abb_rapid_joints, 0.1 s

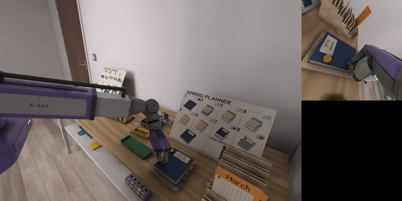R joints 7 76 110 -39 -79 91, 615 -187 52, -9 -2 -100, -1 -100 2, 10, tips 10 34 121, 23 56 122, 5 62 122, -8 28 64, -17 31 56. Torso joints 693. Base. Camera 345 -559 517, 46 80 -38, 87 -49 1
MoveAbsJ [7.2,76.1,110.2,-39.4,-79.3,90.7], vmax, fine, tool0;
g_MoveTo 10.1;
Set_thumb [9.8,34.2,120.7];
Set_index [23.3,56.3,121.5];
Set_middle [5.1,62.2,122.4];
Set_ring [-7.7,28.3,64.3];
Set_little [-16.5,30.9,56.2];
Set_torso [693.3];
Set_base [0.0,0.0,0.0];

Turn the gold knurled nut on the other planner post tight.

MoveAbsJ [8.5,77.4,170.7,-32.9,-98.3,112.9], vmax, fine, tool0;
g_MoveTo 0.0;
Set_thumb [19.4,55.1,111.7];
Set_index [21.3,48.8,119.2];
Set_middle [5.2,51.3,117.6];
Set_ring [-8.0,28.4,63.3];
Set_little [-16.2,30.6,57.4];
